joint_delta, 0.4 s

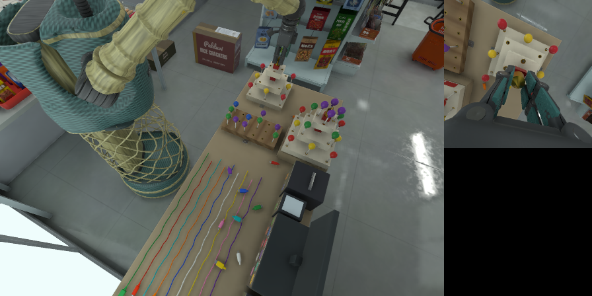R joints 134 2 32 82 -27 -60 62, 827 22 1051, 0 1 -100, 44 90 1, 24. Torso joints 601. Base. Camera 456 -845 1704, 6 51 -86, 100 -9 2

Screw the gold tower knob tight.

R521465453501566513685496 B500500500
